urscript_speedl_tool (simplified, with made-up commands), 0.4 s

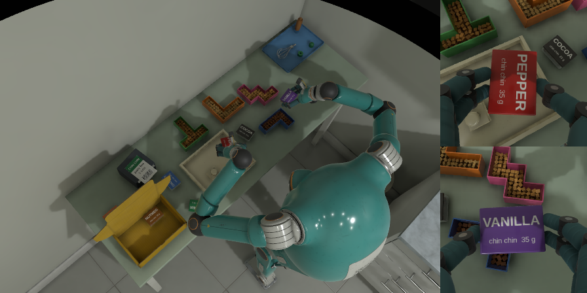R 387 1564 936, -46 82 34, 59 0 80, 67, tips 0 -44 145, 12 40 147, -12 40 146. L 115 1563 692, -15 82 56, 97 0 25, 48, tips 0 32 145, 12 -33 147, -12 -33 147. Base. Camera 1714, 5 91 40, 100 -5 0

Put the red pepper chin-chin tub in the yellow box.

right: speedl(in_tool([0.000, 0.000, 0.000, 0.00, 0.00, 0.00]), a=5)
right: rq_move(149)
right: set_thumb([0.000, 0.000, 0.000])
right: set_index([0.000, 0.000, 0.000])
right: set_middle([0.000, 0.000, 0.000])
left: speedl(in_tool([0.000, 0.000, 0.000, 0.00, 0.00, 0.00]), a=5)
left: rq_move(188)
left: set_thumb([0.000, 0.000, 0.000])
left: set_index([0.000, 0.000, 0.000])
left: set_middle([0.000, 0.000, 0.000])
set_base([-0.053, 0.162, 0.050])
